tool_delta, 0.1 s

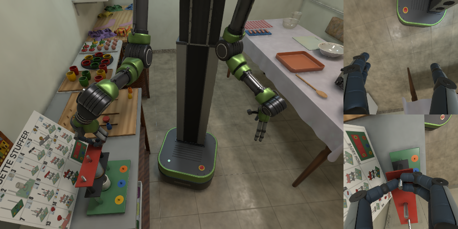R -311 595 444, 0 100 0, 100 0 -3, 2, tips 0 -12 129, 12 8 131, -12 8 131. L 455 785 678, 0 100 0, 25 0 97, 126, tips 0 75 145, 12 -74 147, -12 -74 147. Base. Camera 809, -1 70 71, 100 2 0

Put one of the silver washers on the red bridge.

R500501503500500500498t500502500i500499500m500499500 L500500500500500500500 B500500500
